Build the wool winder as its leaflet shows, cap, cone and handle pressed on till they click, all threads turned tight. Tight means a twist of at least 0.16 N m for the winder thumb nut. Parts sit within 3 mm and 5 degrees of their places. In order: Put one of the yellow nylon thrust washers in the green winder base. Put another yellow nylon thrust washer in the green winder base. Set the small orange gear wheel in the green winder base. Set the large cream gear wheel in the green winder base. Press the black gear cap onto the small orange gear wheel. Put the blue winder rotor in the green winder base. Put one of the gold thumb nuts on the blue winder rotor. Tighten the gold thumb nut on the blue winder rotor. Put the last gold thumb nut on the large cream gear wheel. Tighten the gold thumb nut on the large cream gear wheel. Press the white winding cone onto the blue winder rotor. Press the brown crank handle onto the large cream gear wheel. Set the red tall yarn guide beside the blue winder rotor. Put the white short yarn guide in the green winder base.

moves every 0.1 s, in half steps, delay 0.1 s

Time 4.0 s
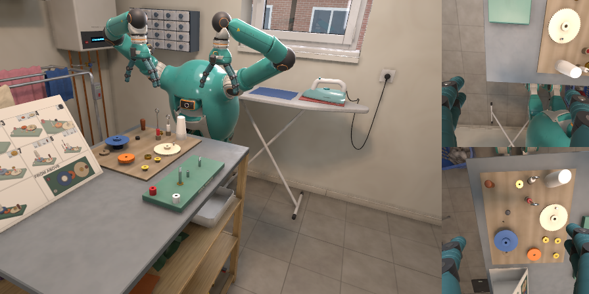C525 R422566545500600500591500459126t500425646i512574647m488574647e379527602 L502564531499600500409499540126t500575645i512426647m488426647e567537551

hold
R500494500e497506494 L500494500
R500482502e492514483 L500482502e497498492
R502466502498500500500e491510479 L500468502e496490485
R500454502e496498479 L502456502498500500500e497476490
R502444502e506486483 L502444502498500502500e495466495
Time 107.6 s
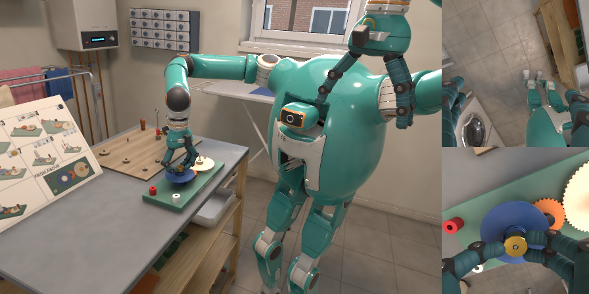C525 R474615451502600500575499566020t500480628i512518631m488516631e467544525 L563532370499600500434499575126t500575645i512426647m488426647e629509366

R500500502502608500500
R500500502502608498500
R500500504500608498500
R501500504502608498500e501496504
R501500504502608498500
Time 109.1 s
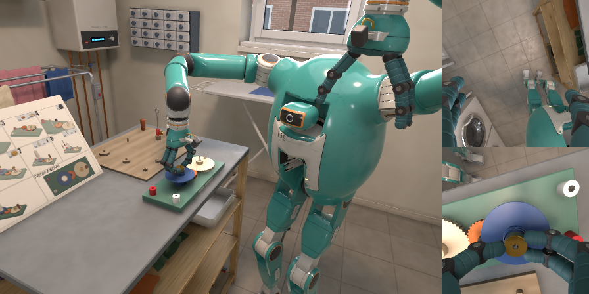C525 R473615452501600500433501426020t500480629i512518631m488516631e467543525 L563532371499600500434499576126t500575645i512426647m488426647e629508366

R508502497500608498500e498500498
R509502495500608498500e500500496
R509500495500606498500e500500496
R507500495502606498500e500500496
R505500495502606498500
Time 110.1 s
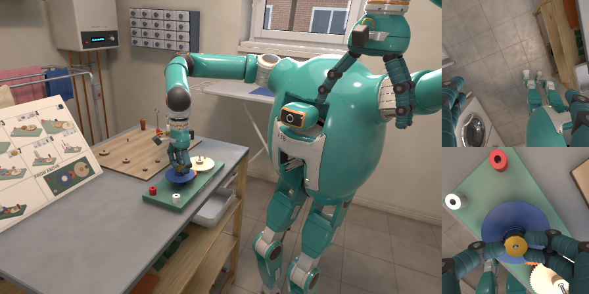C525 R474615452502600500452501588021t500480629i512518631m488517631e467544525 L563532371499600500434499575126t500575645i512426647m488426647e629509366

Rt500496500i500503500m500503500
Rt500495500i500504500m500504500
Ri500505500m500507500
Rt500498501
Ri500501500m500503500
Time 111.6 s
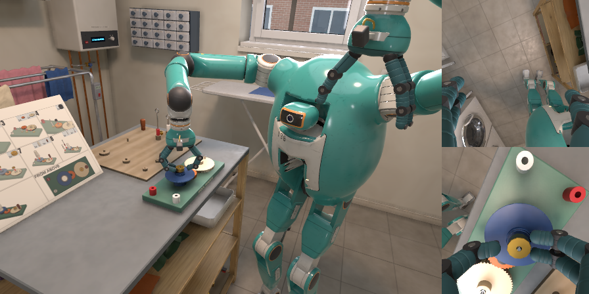C525 R474615452502600499403502477033t500474630i512525631m488524630e467544525 L563532370499600500434499575126t500575645i512426647m488426647e629509366

R498500502498390502500
R498500502498392502500
R498500500498390502500
R498500500500392502500e500496498
R498500500500392500500
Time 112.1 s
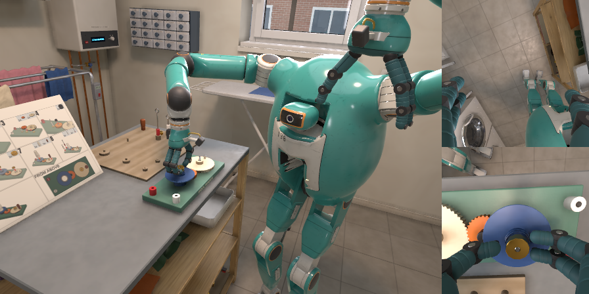C525 R474615452502600499469499405033t500474630i512525631m488524630e467544526 L563532370499600500434499575126t500575645i512426647m488426647e629509366

R498500500498390500500
R498502500498392502500
R498500500498390502500e500496498
R500500498498390502500
R498500498498392502500
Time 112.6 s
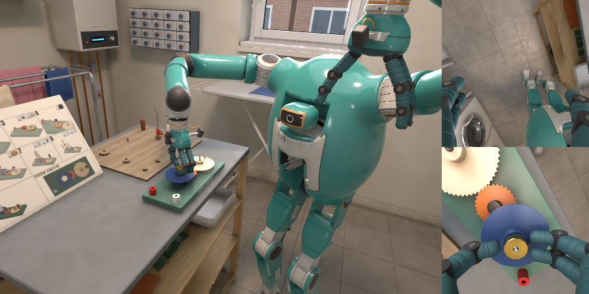C525 R473615452502600499565498424033t500474630i512525631m488524630e467544526 L563532371499600500434499575126t500575645i512426647m488426647e629509366

R500500498500392502500
R500500498500392502500
R500500498498390502500e500496498
R500500498498390500500
R500498498498394500500
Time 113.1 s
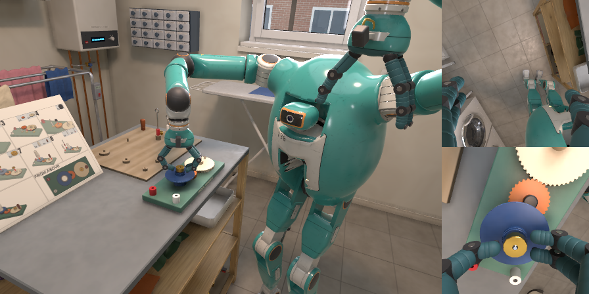C525 R473615452502600499599499516033t500474630i512525631m488524630e467544525 L563532370499600500434499575126t500575645i512426647m488426647e629509366

R502502500498392502500
R502500500498392502500t500504500i500495500m500496500e500498498
R502500500498392502500t500512500i500488500m500489500
R500500498498400502500t500502499i500498499m500499500
R500500500500436502500t500500499i500499500m500498500
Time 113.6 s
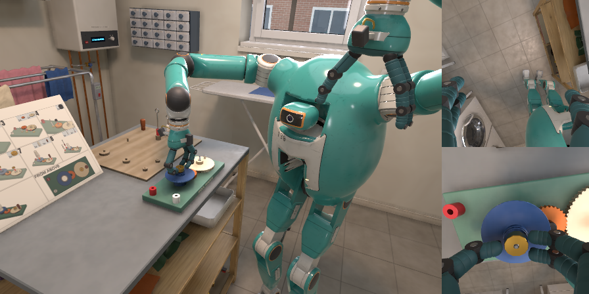C525 R474615451502600499539500592025t500479630i512520631m488521631e467544525 L563532370499600500434499575126t500575645i512426647m488426647e629509366

R500500500500478500500t500496500i500500499m500495500
Rm500495500
Rm500495500
Rt500503499i500498499m500499499
Rt500506498i500496498m500498498
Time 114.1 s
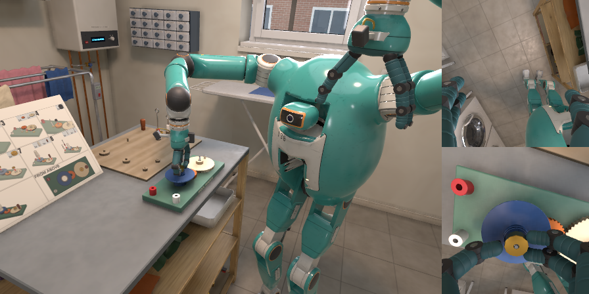C525 R474615451502600499512500599025t500477630i512520631m488516631e467545525 L563532371499600500434499575126t500575645i512426647m488426647e629509366

Rt500508497i500494498m500496497
R500500498500508500500
R500500498500544500500t500505498i500494498m500494498
R498500500502584500500e500494498
R498500500502604498500
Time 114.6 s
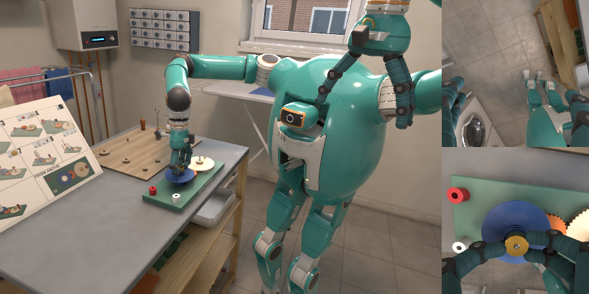C525 R474615451502600499534500594020t500481629i512519630m488516630e467545525 L563532371499600500434499575126t500575645i512426647m488426647e629509366

R498500500502606498500
R498500502502608498500
R500500502502608498500e500496502
R500500504502610498500
R500500504502608500500
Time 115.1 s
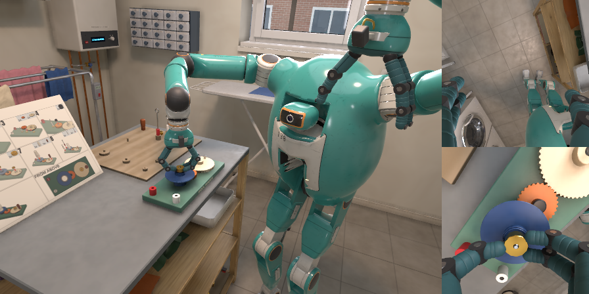C525 R473615451502600499598498522020t500481629i512519631m488516631e467544525 L563532370499600500434499575126t500575645i512426647m488426647e629509366

R501500504502608500500
R503500504502606498500e500496502
R503500504502608496500
R505500505502608498500
R505500505502606498500
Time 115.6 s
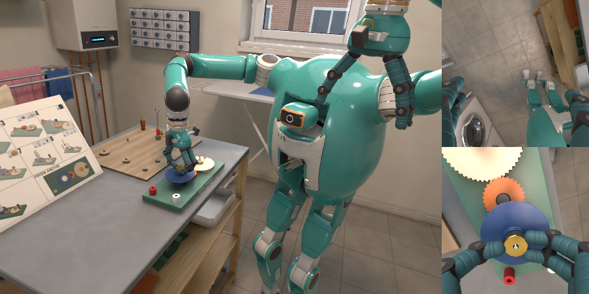C525 R473615452502600499570498429020t500480629i512518631m488516631e467544525 L563532370499600500434499575126t500575645i512426647m488426647e629509366

R507500505502608498500e500496502
R508500503502608498500e500494502
R510500503502608498500e500496500
R510500501500606498500e500498500
R510500501500606498500
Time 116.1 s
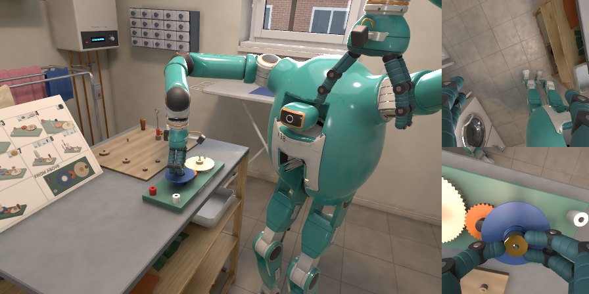C525 R473615452501600500477500403020t500480629i512518631m488516631e467543525 L563532370499600500434499575126t500575645i512426647m488426647e629509366

R510500499502608498500
R510500497502608498500
R508500497500608498500e500498496
R509500495500608498500e500496496
R507500495502608498500e501498494
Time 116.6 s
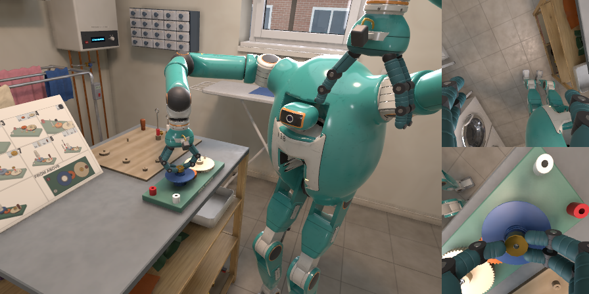C525 R473615452501600499405501469020t500481629i512519631m488517631e467543526 L563532371499600500434500575126t500575645i512426647m488426647e629509366

R507500493500606498500
R505500493500606498500
R505500493500606498500
R503500492500608498500e501496494
R501500494500602498500t500504498i500495498m500496498e500494496
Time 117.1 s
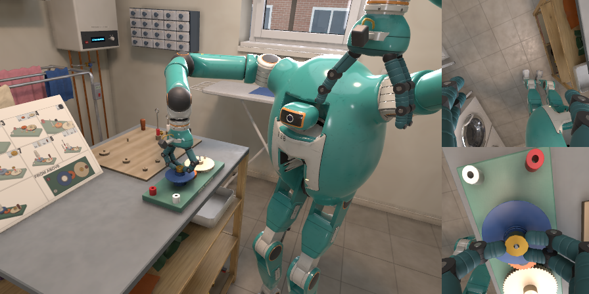C525 R474615452501600500423501564020t500481629i512519631m488517631e467544525 L563532371499600500434499575126t500575645i512426647m488426647e629509366

R501500494500568498500t500501499i500498499m500498499
R500500496500532500500t500499500i500501500m500501500
R500500496500510500500t500498500i500502500m500502500
Rt500496500i500503500m500503500
Rt500495500i500504500m500504500
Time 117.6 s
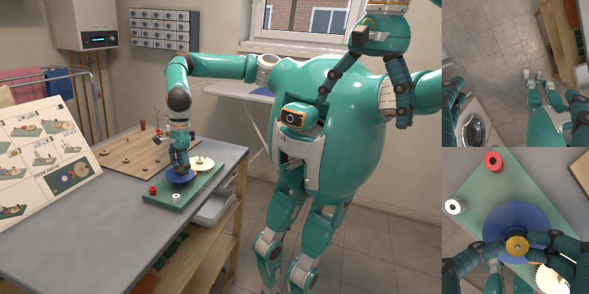C525 R474615451502600500456501590024t500479629i512521631m488519631e467543525 L563532370499600500434499575126t500575645i512426647m488426647e629509366

Ri500505500m500507500
Ri500503500
Ri500500499m500503500
R500500500500494500500
R502500500498456500500i500499500
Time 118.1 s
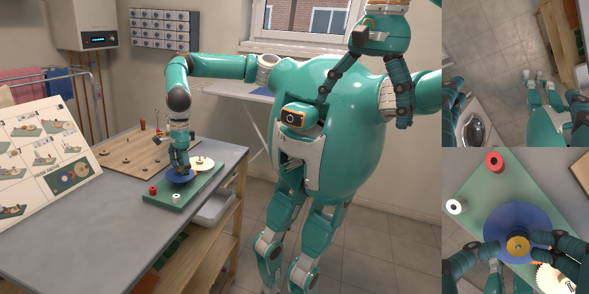C525 R474615451502600500456501590033t500475629i512525631m488525631e467543524 L563532370499600500434499575126t500575645i512426647m488426647e629509366

R502500500498414500500
R502500502498394502500
R500502502498392502500e500496500
R500502502498392502500
R500500502498392502500
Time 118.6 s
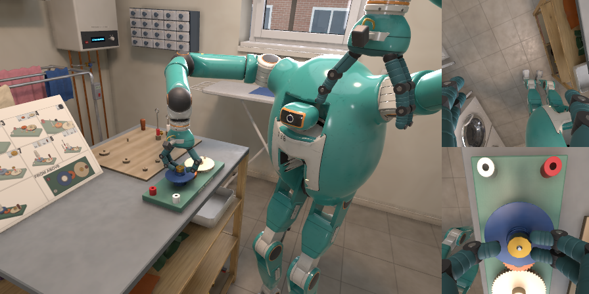C525 R474616452502600499404502528033t500475629i512524631m488525631e467543525 L563532370499600500434499575126t500575645i512426647m488426647e629509366

R500500502498390502500
R498500502500390502500
R498500502500392502500e500496500
R500500502498390500500
R500500502498392500500
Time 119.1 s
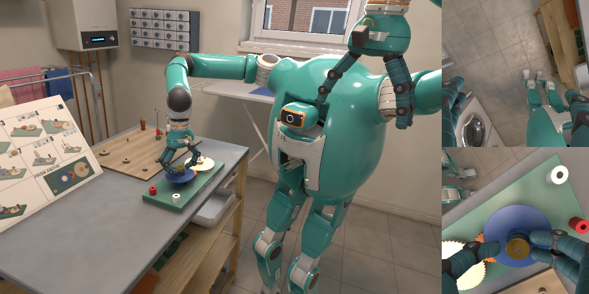C525 R474615452502600500426501433033t500475629i512524631m488525631e467544525 L563532370499600500434499575126t500575645i512426647m488426647e629509366

R498500502498390502500
R498500500498392502500e500496500
R498500500498392502500
R498500500498392502500
R498500500500392502500
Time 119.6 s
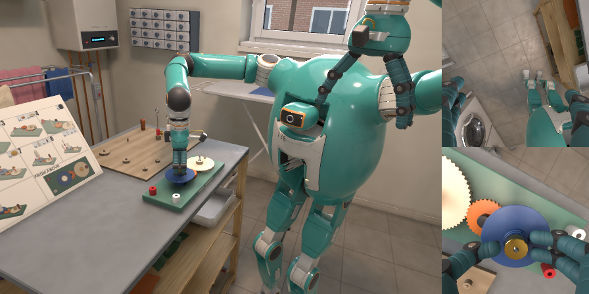C525 R474615452502600499519499402033t500475629i512524631m488525631e467544526 L563532370499600500434499575126t500575645i512426647m488426647e629509366

R498500500500392502500e500498496
R498500498498392500500
R498500498498392500500
R500502498498390502500
R500500498498392502500e500496498
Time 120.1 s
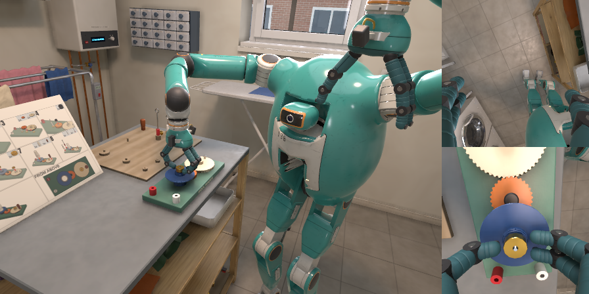C525 R473615452502600499593498464033t500475629i512524631m488525631e467544525 L563532370499600500434499575126t500575645i512426647m488426647e629509366

R500500498498390502500
R500498498498392502500
R502500500500392502500
R500500498498392502500
R502500498498392502500t500504501i500496500m500495500e500496498
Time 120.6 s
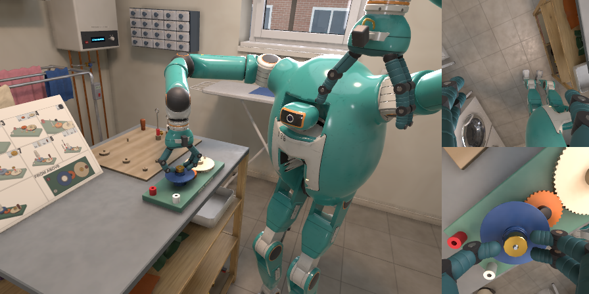C525 R473615451502600500579499561033t500475629i512524631m488525631e467545525 L563532370499600500434499575126t500575645i512426647m488426647e629509366

R502500498498392502500t500511501i500489500m500488500
R502500500498400502500t500501499i500498499m500498499
R500502500500436500500t500500499i500500499m500497500
Rt500497499i500498499m500499499
Rt500501499i500496499m500496499
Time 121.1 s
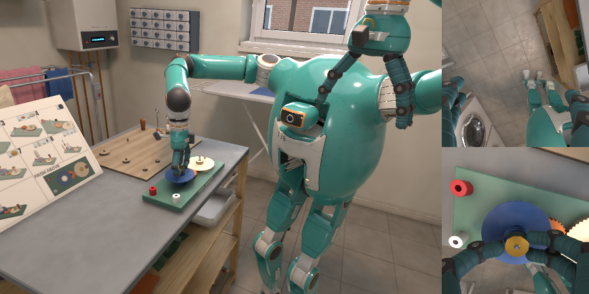C525 R474616451502600500512500599024t500479629i512521630m488519631e467545525 L563532371499600500434499575126t500575645i512426647m488426647e629509366

Rt500504498i500494498m500495498
Rt500505498i500493498m500494498
R500498498500508500500
R500498498500544500500t500504499i500493498m500494498
R500500498500584500500e500494500
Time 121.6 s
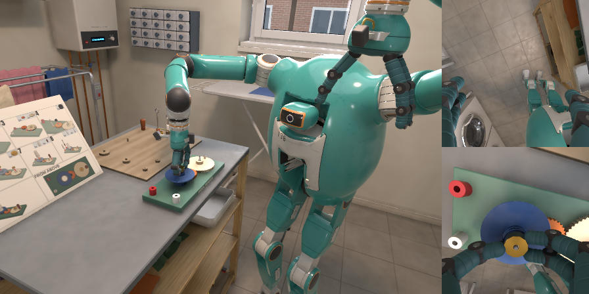C525 R474615452502600500518500598021t500480628i512518631m488517631e467545525 L563532371499600500434499575126t500575645i512426647m488426647e629509366

R498500498502606498500t500505498
R498500498502610498500
R498500500502610500500
R500500502502606500500e500496502
R500500502502608498500
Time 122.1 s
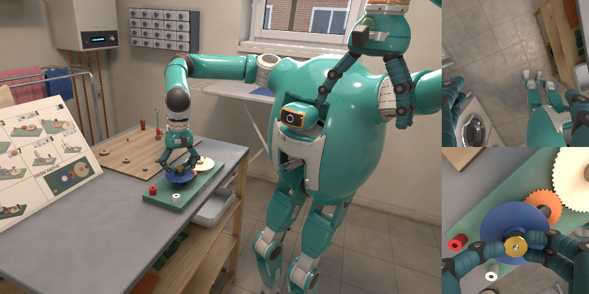C525 R473616451502600500591499541020t500480629i512518631m488516631e467545525 L563532370499600500434499575126t500575645i512426647m488426647e629509366

R500500502500610498500
R500500502502608498500
R501500504502606498500e500494500
R501500504502608500500
R503500504502608500500
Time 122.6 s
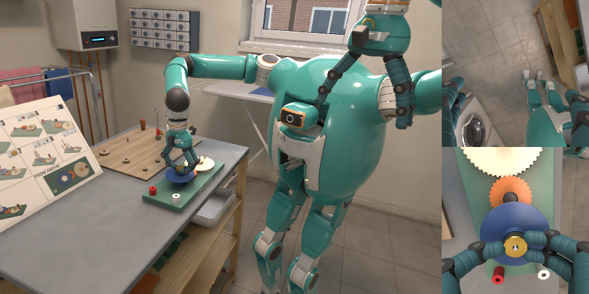C525 R473616452502600499583498444020t500480629i512517631m488516631e467544525 L563532370499600500434499575126t500575645i512426647m488426647e629509366

R503500504502608498500
R505500505502606498500
R506500503502608498500e500496500
R508500503502608498500
R508500503502608498500
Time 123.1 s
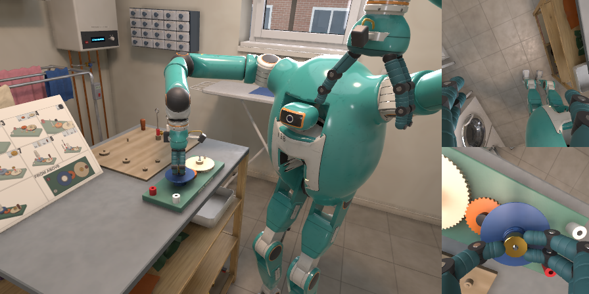C525 R473616452501600500497500400020t500480629i512517631m488516631e467544525 L563532370499600500434499575126t500575645i512426647m488426647e629509366

R508500501502608498500
R508500501500608498500e500496498
R508500499500608498500e500494498
R508500499502608498500e500498496
R508500497502606498500e500500496
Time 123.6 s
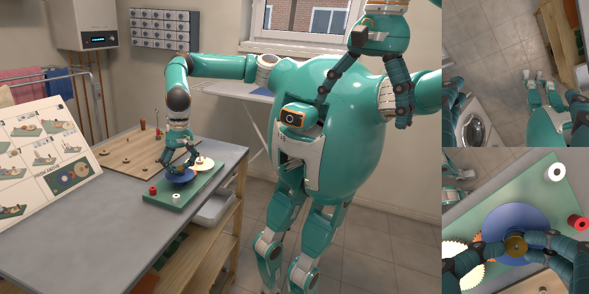C525 R473616452501600499413501450020t500480629i512518631m488517631e467543526 L563532371499600500434499575126t500575645i512426647m488426647e629509366

R508500497502608498500e500500496
R507500495500608498500e500500496
R507500495500606498500
R505500495500606498500
R505500495502606498500
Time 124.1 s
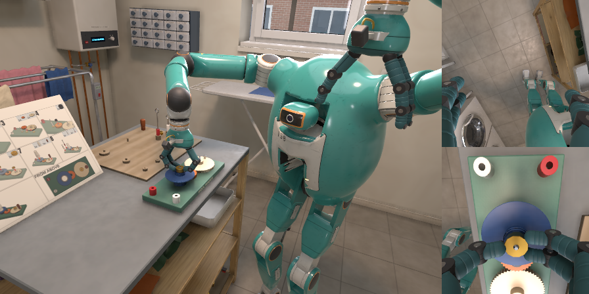C525 R474616452501600499412501547020t500481629i512518631m488517631e467543525 L563532371499600500434499575126t500575645i512426647m488426647e629509366

R503500494502600498500t500503499i500495498m500495498e501496494
R503500494500570498500t500501499i500498499m500498499
R502500496498532500500t500499500i500501500m500501500
R502500496498512500500t500498500i500502500m500502500
R502500496500502500500t500496500i500503500m500504500
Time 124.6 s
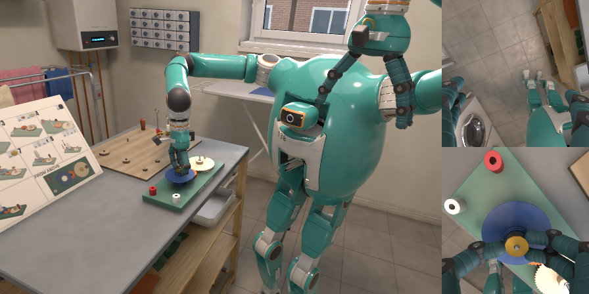C525 R474616452501600499456501590022t500480629i512520631m488518631e467543525 L563532371499600500434499575126t500575645i512426647m488426647e629509366

Rt500495500i500504500m500504500
Ri500505499m500506499
hold
Rt500499501i500502500m500502500
R500500500500492500500i500499500
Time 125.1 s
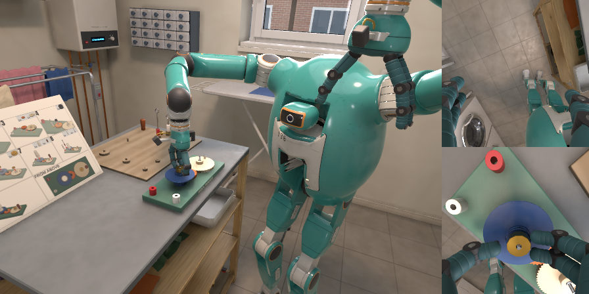C525 R474616451502600499457501590033t500475629i512525630m488525631e467543524 L563532370499600500434499575126t500575645i512426647m488426647e629509366

R500500500500454500500i500499500
R500500502498414500500
R502500502498396502500
R502500502498392502500e500496500
R500500502498392500500
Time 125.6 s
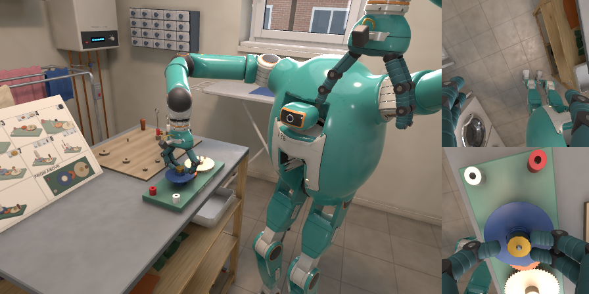C525 R474616451501600499412502547033t500474630i512525631m488524631e467544525 L563532371499600500434499575126t500575645i512426647m488426647e629509366

R498500502498392502500
R500500502498392502500
R500500502500392502500e500496500
R500500502500392502500
R498500502498392500500
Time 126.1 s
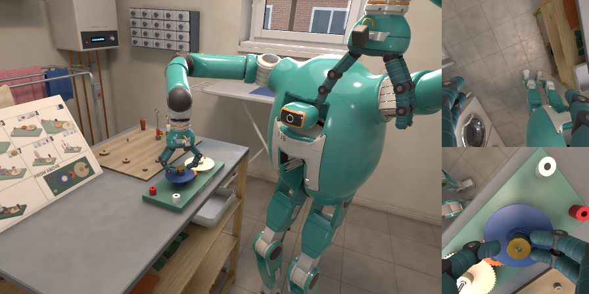C525 R474615452501600500414501449033t500474630i512525631m488524631e467544525 L563532371499600500434499575126t500575645i512426647m488426647e629509366

R498500502498392500500
R498500502498392502500e500498500
R498500500498392502500
R498500500498392502500
R498502500500392502500
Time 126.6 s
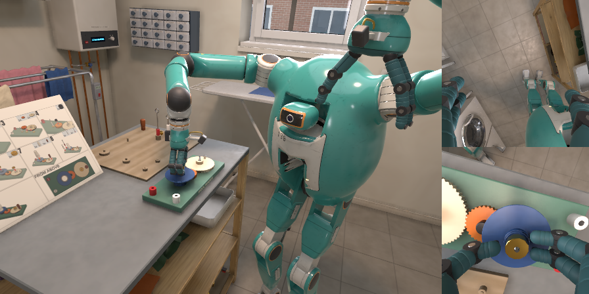C525 R474615452502600499498499400033t500474630i512525631m488524631e467544526 L563532370499600500434499575126t500575645i512426647m488426647e629509366

R498500500500392502500e500496498
R498500498498392500500
R498500498498392500500
R500500500498392502500
R500500498498390502500e500496498
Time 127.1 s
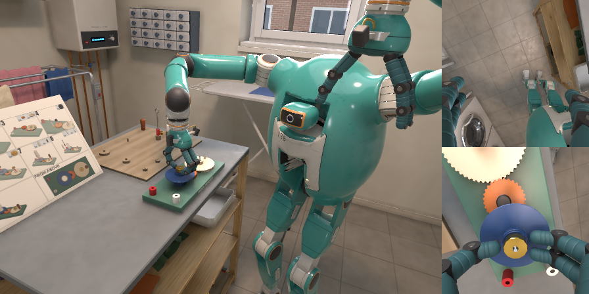C525 R473616452502600499584498446033t500474630i512525631m488524631e467544525 L563532370499600500434499575126t500575645i512426647m488426647e629509366

R500500498498392502500
R500500498498392502500
R500500498500392502500
R500500498500390502500
R502500498498390502500e500496498
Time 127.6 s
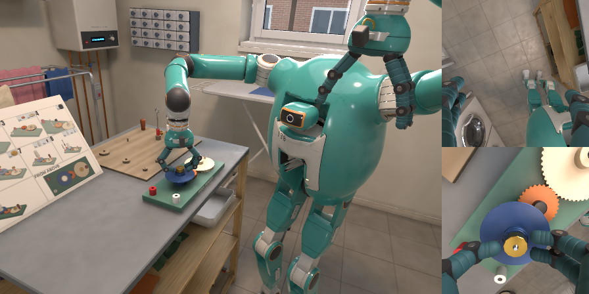C525 R473615451502600500590499544033t500474630i512525631m488524631e467545525 L563532370499600500434499575126t500575645i512426647m488426647e629509366

R502500498498394500500t500504500i500496500m500495500
R502498498498392500500t500512500i500488500m500489500
R502500500498398502500t500504498i500497499m500497498
R500500500498436502500t500500499i500500499m500497500
Rt500499499i500496499m500497499
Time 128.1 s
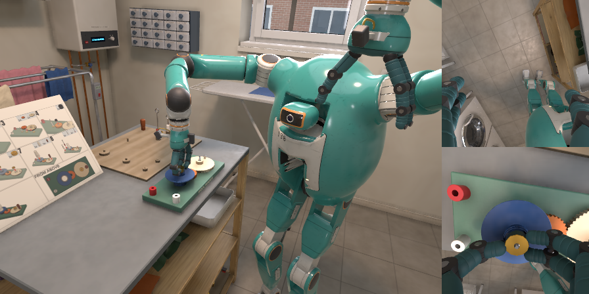C525 R474615451502600499516501599022t500480629i512521631m488518630e467545525 L563532371499600500434499575126t500575645i512426647m488426647e629509366

Rt500506497i500490497m500492497
Rt500512493i500486494m500487494
R500500498500508500500t500513492i500485493m500487493
R498500498502546500500t500514492i500485493m500486493e500494496
R498500498502586498500
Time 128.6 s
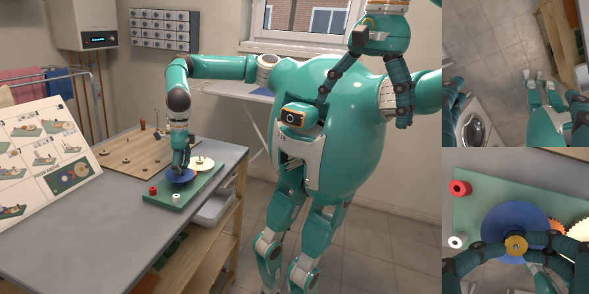C525 R474616452502600499518500598020t500481628i512519631m488516630e467545525 L563532371499600500434499575126t500575645i512426647m488426647e629509366

R498500500500606498500
R498500500500610500500
R498500502502610500500e500494500
R498500502502610498500
R500500504502610498500
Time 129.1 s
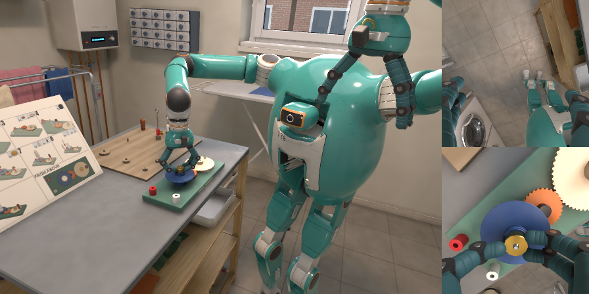C525 R473615451501600499592499539019t500481629i512519631m488516631e467544525 L563532370499600500434499575126t500575645i512426647m488426647e629509366

R501500504502610498500
R501500504502610498500e500496502
R503500504502610498500
R503500504502610498500
R505500505502610498500
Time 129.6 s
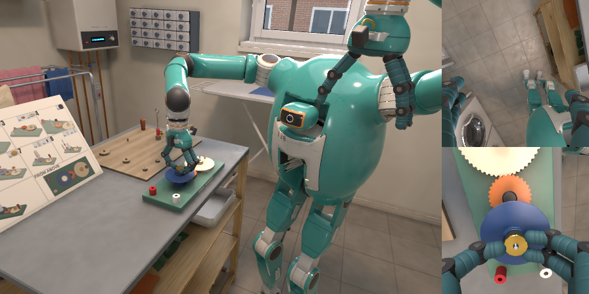C525 R473615451501600500581499441019t500481629i512518631m488516631e467544525 L563532370499600500434499575126t500575645i512426647m488426647e629509366

R507500505500610498500e500496504
R507500505500608498500e500494502
R510500503502610496500e500496500
R510500503502610496500
R510500501500608498500
